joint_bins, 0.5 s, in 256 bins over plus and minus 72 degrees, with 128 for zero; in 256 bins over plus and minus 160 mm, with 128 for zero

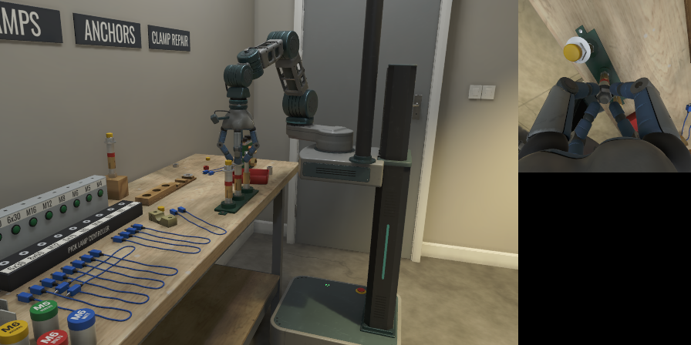R joints 21 -96 27 91 0 62 148, 323 347 151, 0 0 -100, 30 -95 0, 31, tips 0 -25 157, 25 0 158, 0 25 157, -25 0 157. Torso joints 586. Base. Camera -161 1585 452, 30 -92 -26, -95 -32 1

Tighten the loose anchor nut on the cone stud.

129 127 129 127 128 128 26 52 128 127 128 128 128 128 128 128 128 127 128 128 129 128 128 128
